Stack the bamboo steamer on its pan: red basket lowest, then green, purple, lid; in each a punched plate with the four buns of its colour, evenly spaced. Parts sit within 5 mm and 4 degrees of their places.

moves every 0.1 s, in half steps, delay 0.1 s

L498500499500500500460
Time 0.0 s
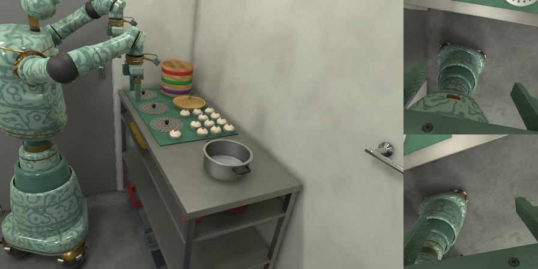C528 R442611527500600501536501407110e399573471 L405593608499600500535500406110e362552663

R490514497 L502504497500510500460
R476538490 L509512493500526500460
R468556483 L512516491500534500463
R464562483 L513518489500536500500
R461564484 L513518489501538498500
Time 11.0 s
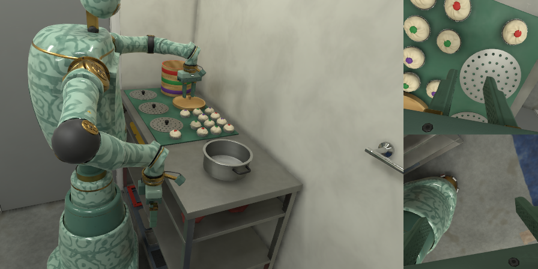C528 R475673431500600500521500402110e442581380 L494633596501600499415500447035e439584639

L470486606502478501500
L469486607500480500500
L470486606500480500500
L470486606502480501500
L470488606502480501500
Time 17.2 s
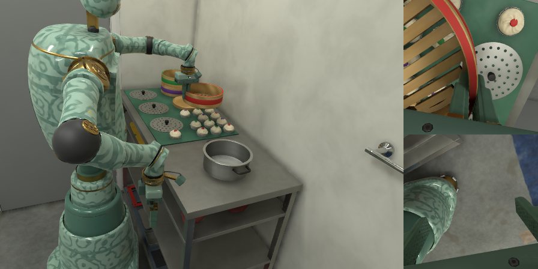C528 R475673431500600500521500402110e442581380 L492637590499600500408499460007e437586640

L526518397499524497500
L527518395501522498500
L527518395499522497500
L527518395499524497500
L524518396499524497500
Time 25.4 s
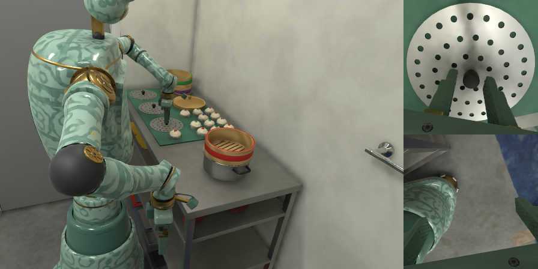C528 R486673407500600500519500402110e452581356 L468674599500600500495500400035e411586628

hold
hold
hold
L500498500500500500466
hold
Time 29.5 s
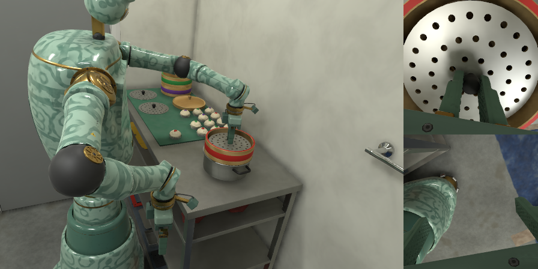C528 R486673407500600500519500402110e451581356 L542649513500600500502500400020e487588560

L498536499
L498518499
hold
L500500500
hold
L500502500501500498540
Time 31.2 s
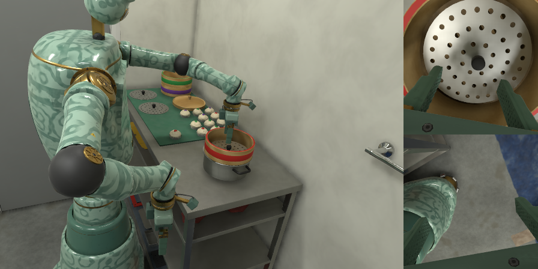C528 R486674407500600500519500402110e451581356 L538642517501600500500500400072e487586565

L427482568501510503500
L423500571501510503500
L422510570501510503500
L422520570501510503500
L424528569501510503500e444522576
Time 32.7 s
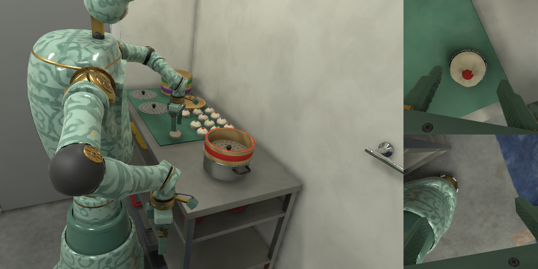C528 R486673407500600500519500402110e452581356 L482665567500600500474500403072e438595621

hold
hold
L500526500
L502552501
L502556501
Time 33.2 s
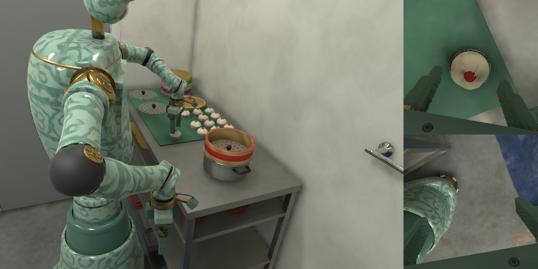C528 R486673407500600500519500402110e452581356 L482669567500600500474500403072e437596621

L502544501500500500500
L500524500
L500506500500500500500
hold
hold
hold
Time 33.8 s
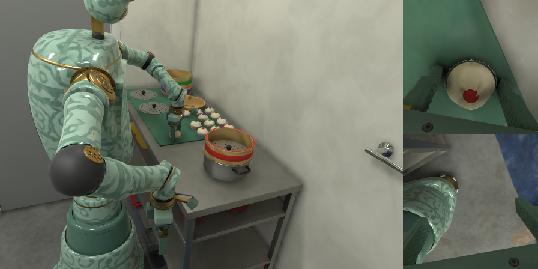C528 R486673407500600500519500402110e452581356 L483677568500600500474500403072e438601620

L498500499500500500478
hold
hold
hold
L501494498
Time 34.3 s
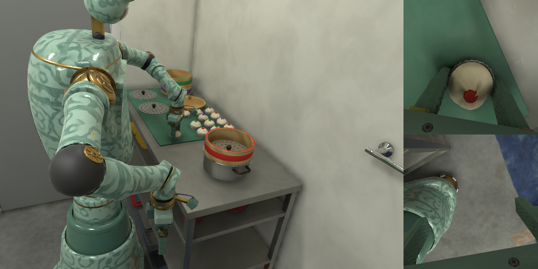C528 R486673407500600500519500402110e452581356 L483677567500600500474500403053e438601620

L508462491
L517430482
L531418467
L541420454
L544422449
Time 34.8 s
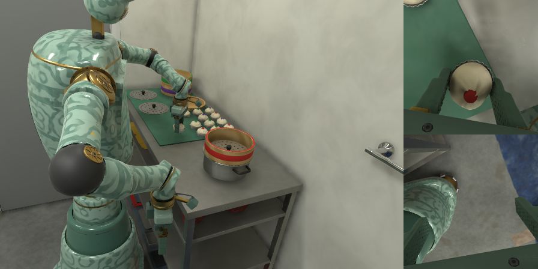C528 R486673407500600500519500402110e452581356 L488663562500600500474500403051e443596619

L545422448
L548422447502500501500
L548422447
L545424448
L545424448
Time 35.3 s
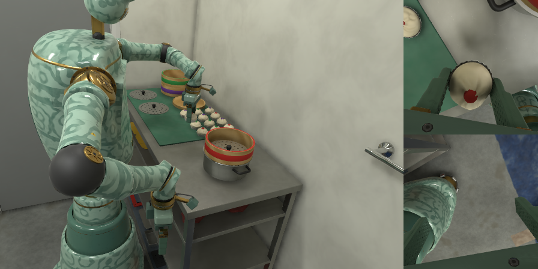C528 R486674407500600500519500402110e452581356 L501641547500600500474500403051e461586609

L549426445
L552430443
L555440438
L558452434
L560478431
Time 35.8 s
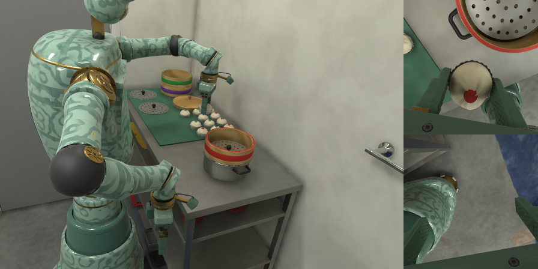C528 R486674407500600500519500402110e452581356 L516622531499600500474500403051e476572593

L560508433e539516418
L546550450
L527584470
L513602487
L505604496
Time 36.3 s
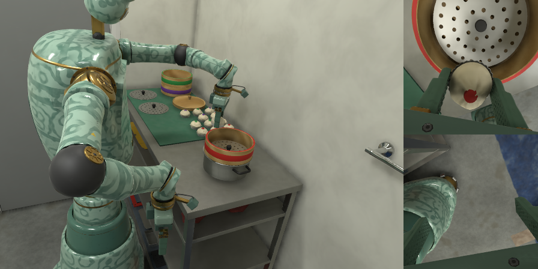C528 R486674407500600500519500402110e452581356 L528634517499600500474500403051e485578575

L501600498
L500588500
L498552503
L498518503
hold
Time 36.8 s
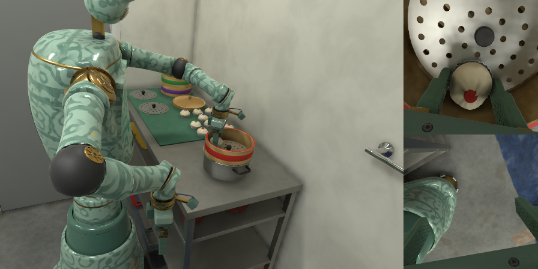C528 R486674407500600500519500402110e452581356 L529654517499600500474500403051e484592572

hold
L498510499
L498518499498500499500
L498512499
hold
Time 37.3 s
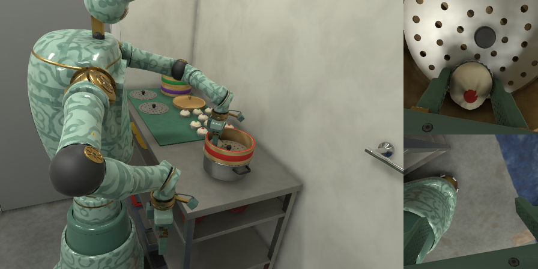C528 R486674407500600500519500402110e452581356 L529657517500600500474500403051e483594572

hold
L500500500500500500521
hold
hold
hold
L497480501
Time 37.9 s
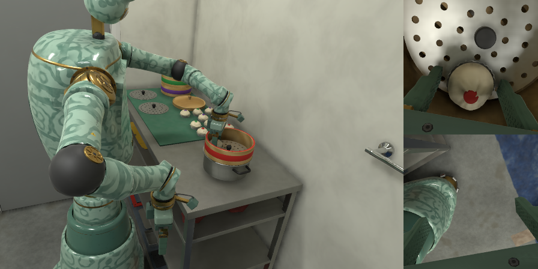C528 R486674407500600500519500402110e452581356 L529657517500600500474500403072e483595572

L497442501
L500414507501500498500
L503404518
L512420539499500497500
L520450568498500492500
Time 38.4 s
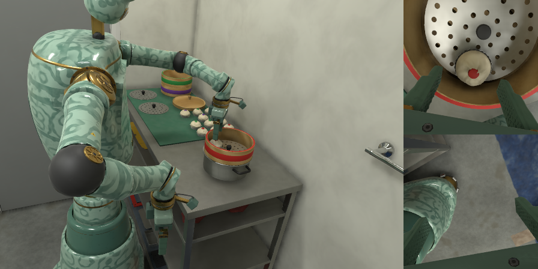C528 R486674407500600500519500402110e452581356 L529640519501600500474500403072e484584575

L525482587497500489500
L526512594497500489500e468528562
L528528593497500489500
L529532592497500489500
L528532593497500489500
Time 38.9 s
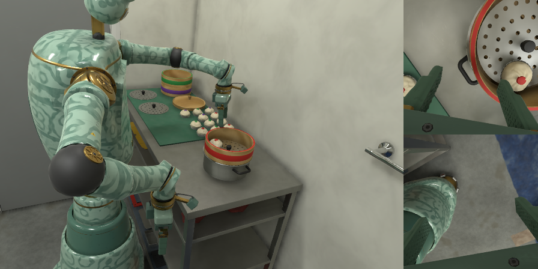C528 R486674407500600500519500402110e451581356 L536638541510599497474500404072e476586591

L527534592496500486500
L527534592496500486500
L528532593498500487500
L528532591498500487500
L528532591497500489500
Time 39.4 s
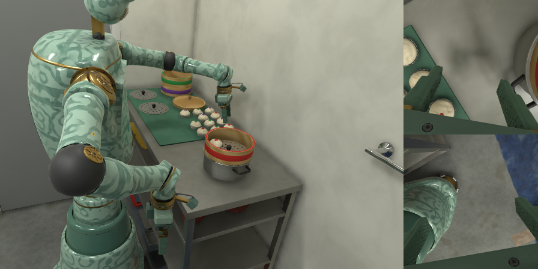C528 R486673407500600500519500402110e451581356 L543647567521598494473500404072e467594602

L527534592497500489500
L528538591496498486500
L525546580498498487500
L521554563499500490500
L513544540500500493500
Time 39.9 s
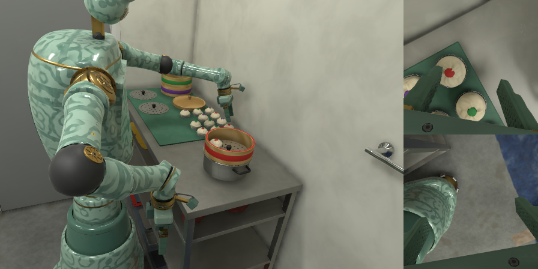C528 R486673407500600500519500402110e451581356 L550658592531595491474500404072e461600605

L506522517
hold
hold
hold
hold
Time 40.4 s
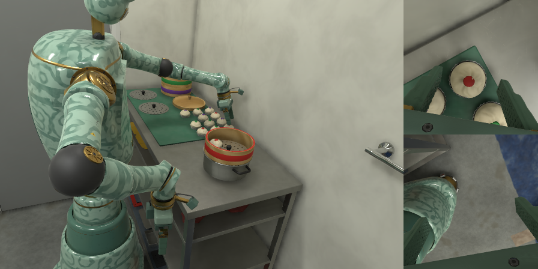C528 R486673407500600500519500402110e452581356 L552664598534594491474500404072e461603603

L497526501
L495552501
L497558501
L500548500
L500526500
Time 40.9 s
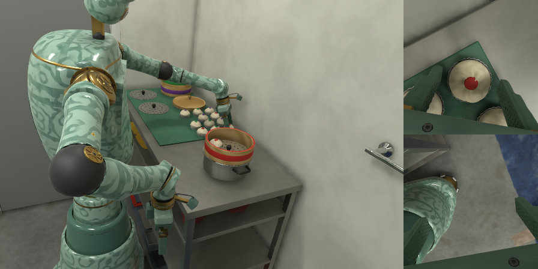C528 R486673407500600500519500402110e452581356 L551674598534594491474500404072e462607601

hold
hold
L498498499
hold
L500498500500500500478
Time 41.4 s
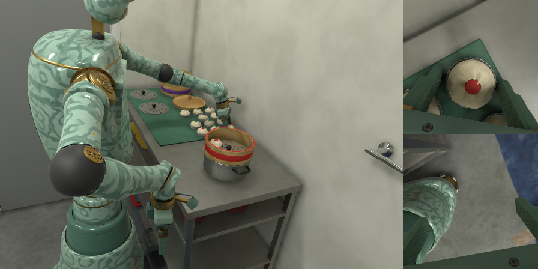C528 R486673407500600500519500402110e452581356 L551677598534594491474500404072e462608600

hold
hold
hold
L496480491
L493444477
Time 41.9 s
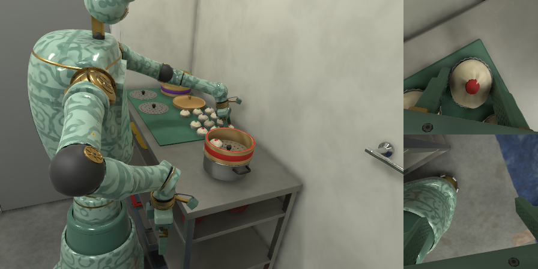C528 R486673407500600500519500402110e452581356 L551677598534594491474500404052e462608600

L487422460
L478422438497500501500e487466530
L474424426
L474426422
L476430419
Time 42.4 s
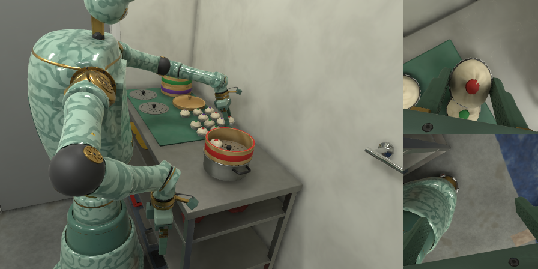C528 R486673407500600500519500402110e452581356 L547658585535593491474500403051e458601607

L478434415
L487440409
L494450404
L502460399
L509472394
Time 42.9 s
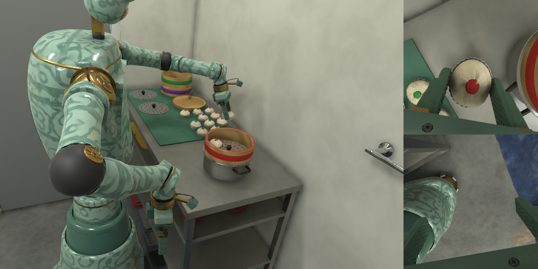C528 R486673407500600500519500402110e452581356 L544641561535593491474500403051e464595604

L516482394
L523490395
L527496395
L527500395
L526514401
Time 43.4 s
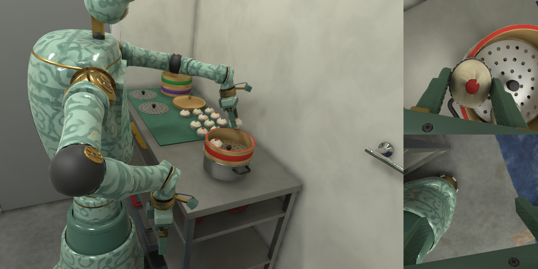C528 R486673407500600500519500402110e452581356 L549637532534594491474500403051e478592586

L524534408
L519556428
L511574458
L505564484498502499500
L501532498
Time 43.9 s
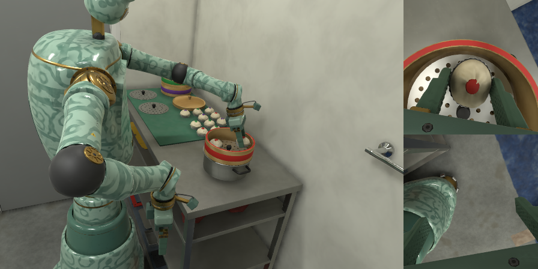C528 R486674407500600500519500402110e452581356 L555649510533594491474500403051e484597564

hold
hold
hold
L498510503
L497520505
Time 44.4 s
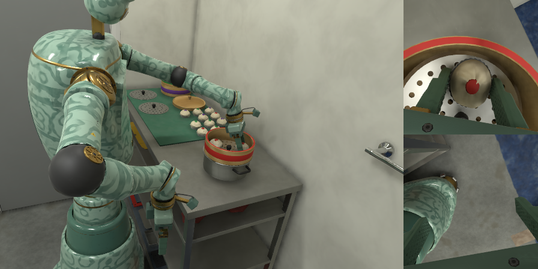C528 R486674407500600500519500402110e452581356 L556654510534594490473500404051e484599563

L498514503
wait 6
L498498499
hold
hold
hold
L499498502500498500521
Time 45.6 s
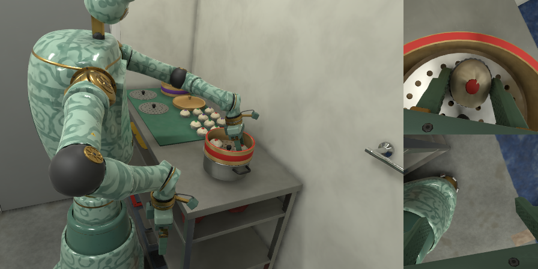C528 R486674407500600500519500402110e452581356 L555656510534594490473500404051e483601564

hold
hold
hold
L500478500
L499440502
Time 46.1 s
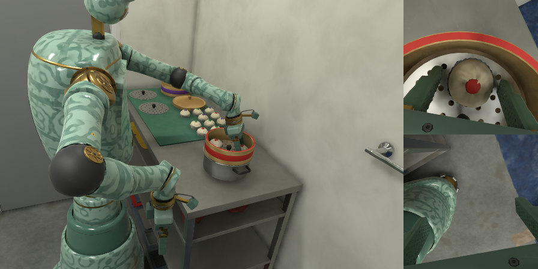C528 R486674407500600500519500402110e452581356 L555656510534594491474500403072e483601564

L496414507
L494404518e508446526
L492418542
L489446570
L484478590
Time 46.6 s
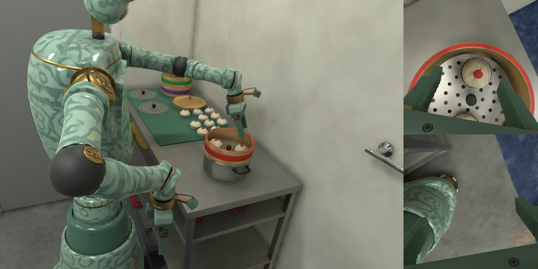C528 R486674407500600500519500402110e452581356 L554634517534593490474500403072e485590571

L484506598
L485524600
L483530599502500501500
L483530599
L483530599
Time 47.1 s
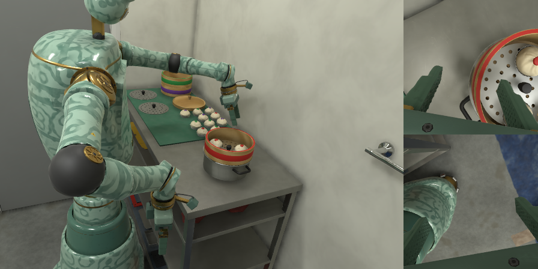C528 R486674407500600500519500402110e451581356 L549638544534594491474500403072e475592591

L484530598500500500500
L485528600
L483528599
L484530598
L484528598
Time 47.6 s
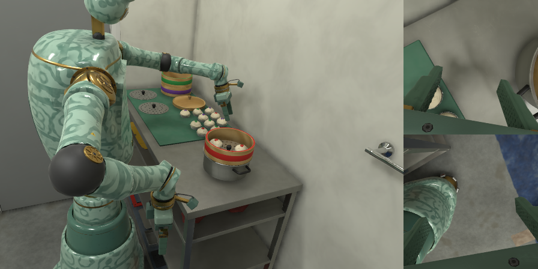C528 R486673407500600500519500402110e451581356 L545646571534593490474500403072e462597606

L484528598
L484530598
L485530600
L486528599
L484528598
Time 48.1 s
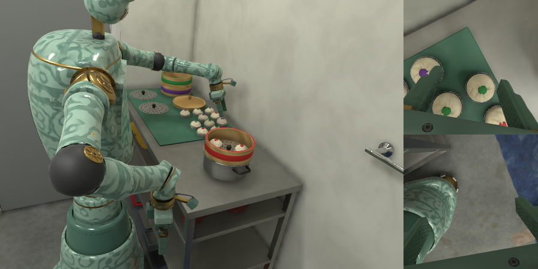C528 R486673407500600500519500402110e451581356 L540654599534594490474499404072e451599614

L484528598
L484530598
L485528596503500499500
L485526589
L489518566
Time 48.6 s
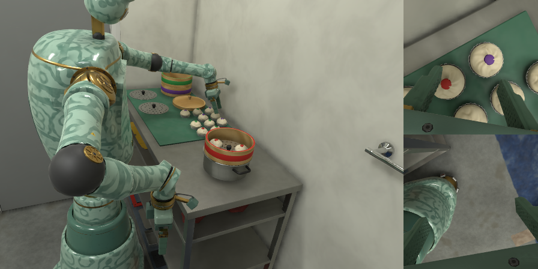C528 R486673407500600500519500402110e452581356 L535662625534594490473499404072e447601615

L495508527
hold
L500498500
hold
hold
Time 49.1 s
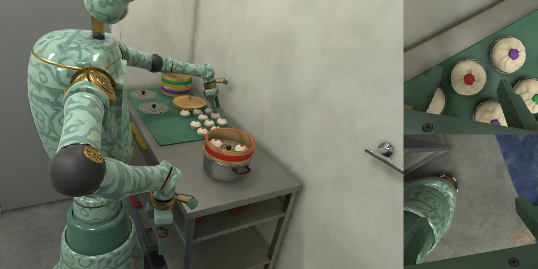C528 R486673407500600500519500402110e452581356 L534664631534594491473500404072e448601615

L501528498
L501554498
L500558500
L499546502
L497526501
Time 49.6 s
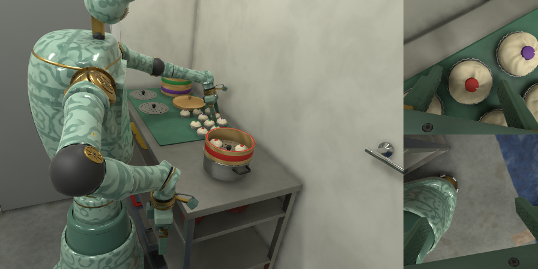C528 R486674407500600500519500402110e452581356 L534675631534594490473500404072e450605612

hold
hold
hold
L500498500500498500478
hold
hold
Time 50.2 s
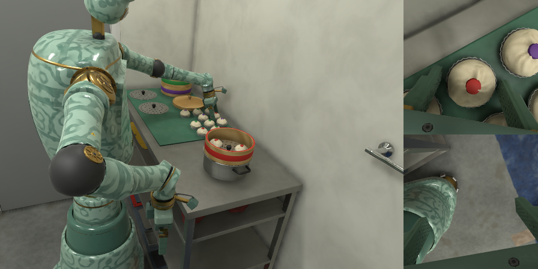C528 R486673407500600500519500402110e452581356 L534677631534594491474500403066e451607610

hold
L499492497500502500500
L500460488500504500500e489478519
L500426477500508500500
L497420450500518500500
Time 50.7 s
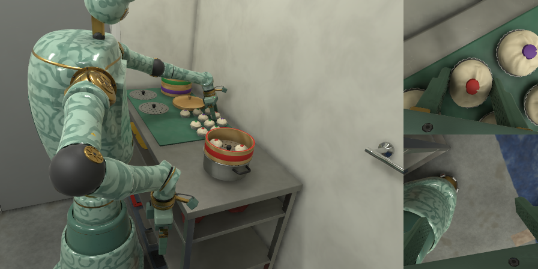C528 R486674407500600500519500402110e452581356 L534673630534594490473500404051e449605612

L500430421500526500500
L501446403500532500500
L504454395500536500500
L502458394499536502500
L501460392499536502500
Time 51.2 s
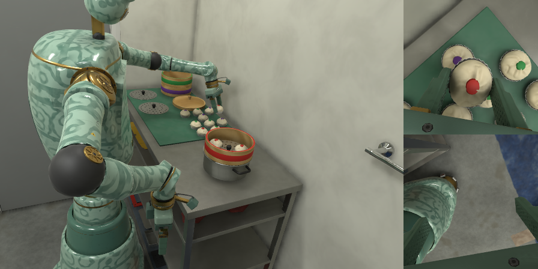C528 R486674407500600500519500402110e452581356 L535656609531594483450501413051e446599616

L501460392500536500500
L501462392500536500500
L501462392499538502500
L500464393499538502500
L502466394500536500500
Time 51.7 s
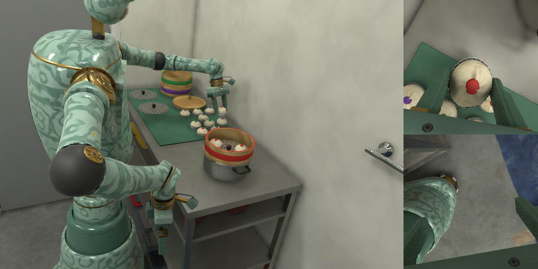C528 R486673407500600500519500402110e452581356 L536645580523594474424500436051e454598612

L501470392500536500500
L499478392500538500500
L500482393500538500500
L501488392500536500500
L501492392500536500500
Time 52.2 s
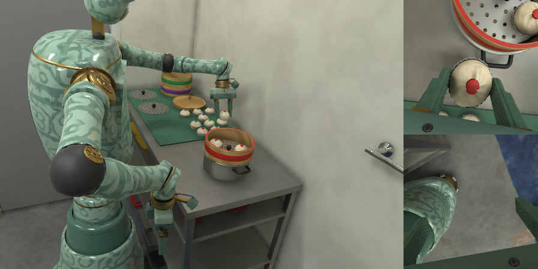C528 R486673407500600500519500402110e452581356 L537638550512594467406500467051e467596601

L499496392500538500500
L500496393498538499500
L501498392498536499500
L500506393500536500500
L501524401500534500500
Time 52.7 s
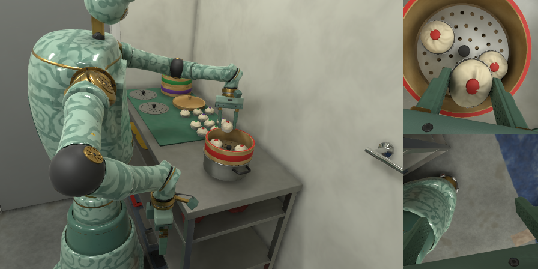C528 R486673407500600500519500402110e452581356 L538637520499594465400500502051e480596580

L502544413501530498500
L501566443499520497500
L500574472499508497500
L500548493
L500516500500500500500
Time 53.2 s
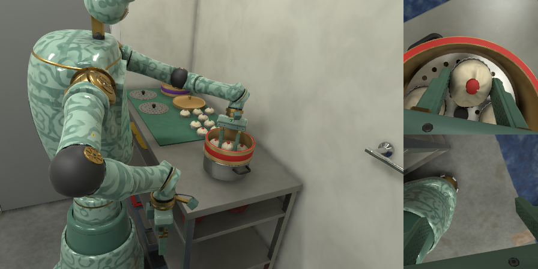C528 R486674407500600500519500402110e452581356 L538651500491594466403500526051e484601559

L501502503500500500500
hold
hold
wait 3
L499498502
hold
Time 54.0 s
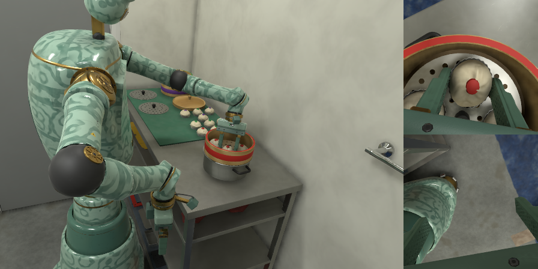C528 R486674407500600500519500402110e451581356 L539654500491594466403500526051e484602559

hold
hold
L498510499
L498520496
L498514496
L498504499
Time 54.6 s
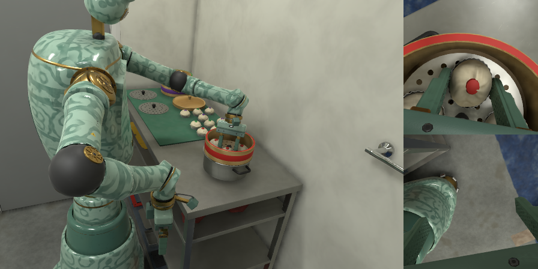C528 R486674407500600500519500402110e451581356 L538656500491594466404500526051e483603558

hold
hold
L499500502500500500522
hold
L498500499
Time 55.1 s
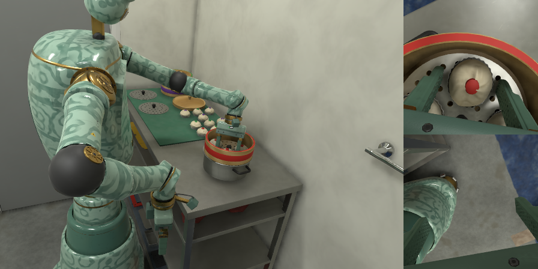C528 R486674407500600500519500402110e452581356 L538657500491594466403500526073e483604558

hold
L500478500
L498440503
L495416513501500498500e510454529
L490410529503500499500
